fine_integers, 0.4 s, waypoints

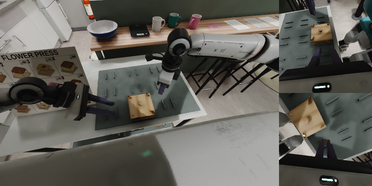R 390 -178 114, 0 -1 -100, 82 -57 1, 12. L 334 86 119, 0 -65 -76, -100 -1 0, 38. Base. Head -10 57. Camera 138 -13 526, 53 -10 -84, -18 -98 0
39001,-17820,11409,27792,14477,3,1188,33445,8606,11935,18244,-18032,6649,3829,0,0,0,-1828,10017

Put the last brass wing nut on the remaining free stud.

30680,-3846,11405,26580,16798,54,802,33445,8611,11904,18243,-18032,6655,3829,1,0,-1,-1812,10004
